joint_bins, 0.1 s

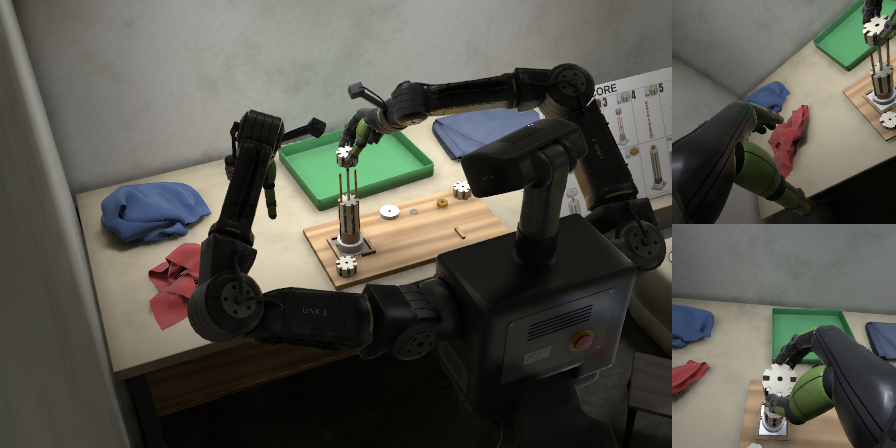R joints 126 6 -100 86 83 -66 113, 521 126 277, 15 48 -86, 96 -29 0, 38, tips 15 20 124, 24 73 125, 6 73 125, -10 42 56, -22 42 51. L joints 4 114 34 109 109 -82 32, 378 354 327, 0 0 -100, -100 0 0, 96, tips 15 12 123, 21 -106 124, 4 -106 125, -13 -107 122, -28 -104 102. Torso joints 296. Base. Camera -787 631 1180, 74 -27 -62, -37 -93 -4

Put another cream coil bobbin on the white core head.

128 128 128 128 128 128 128 62 128 128 128 128 128 128 128 128 128 128 128 128 128 128 128 128 128 128 128 128 128 128 255 128 128 128 128 128 128 128 128 128 128 128 128 128 128 128 128 128 128 128
